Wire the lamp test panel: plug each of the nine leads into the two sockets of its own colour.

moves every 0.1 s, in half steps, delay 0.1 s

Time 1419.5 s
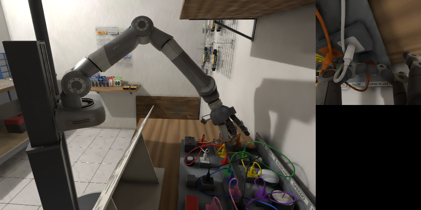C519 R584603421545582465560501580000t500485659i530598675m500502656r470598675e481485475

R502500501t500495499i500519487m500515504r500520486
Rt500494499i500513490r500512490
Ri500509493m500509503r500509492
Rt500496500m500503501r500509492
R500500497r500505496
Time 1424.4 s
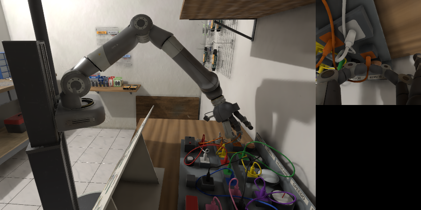C519 R586598419546582466559501580004t500484657i530614665m500512660r470612667e480484473

R500528500i500496503m500479489
R500530500
R500532500t500513493i500498501m500478487r500499501
hold
Rt500514493i500498501m500477487r500498501
hold
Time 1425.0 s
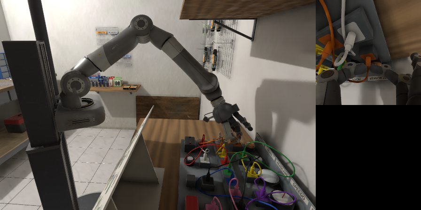C519 R586599419546582466559500581005t500484657i530608669m500513659r470609669e481485473

Rt500515493i500498501m500476486r500498501
hold
R500528500t500516492m500475485r500499501
R500514500t500511495i500504498m500482490r500504498
R500500500t500502499i500512492m500495497r500512492e498502509
R501498498t500496501i500517488m500504500r500516489e498502509
R500496500t500495501i500514489m500506501r500513489e500500503
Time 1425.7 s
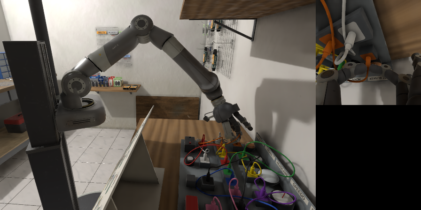C519 R586599419545582466559501580005t500484657i530613666m500512660r470614666e480485473

R496492502t500495501m500508501r500508493e495494503
R491488505499500502500m500505501e491490505
R487478507499500504500m500501500r500505496e488486506
R489468504499500512500
R494462498500500526500
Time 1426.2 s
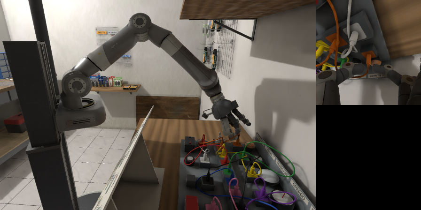C519 R584595420543583465559503580016t500479658i530624657m500519660r470623659e478483475

R501460493498500534500r500501499
R503474492499502524500
R502492497500502510500t500501500
hold
hold
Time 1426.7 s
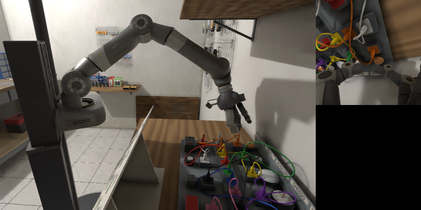C519 R583588419526590464558515580015t500480658i530624657m500518660r470625657e480484472

R497484500501504486500t500497500m500503500
R492468501499508472500t500488500m500512500
R483456502497512465500t500487501m500512500
R480456502498512463500t500490500
R468456505501510473500
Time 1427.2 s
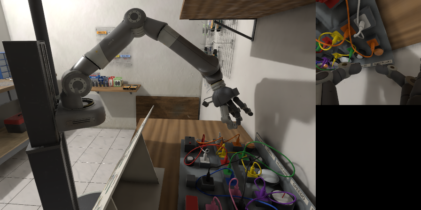C519 R582581419542582462565502576034t500470658i530624657m500528660r470625657e473478477

R451454507505508484500
R441456510509504492500
R439464510510504497500
R435470508508504499500
R433472511507502501500
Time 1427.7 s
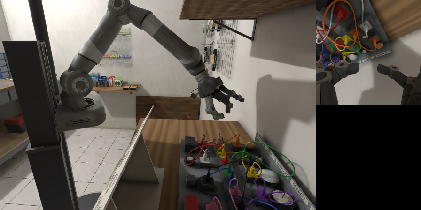C519 R567569421550579465569488571040t500467658i530624657m500530660r470625657e456464478

R431474510506502499500
R431476507
R429480506500502497500
R429484506499502494500
R436486503
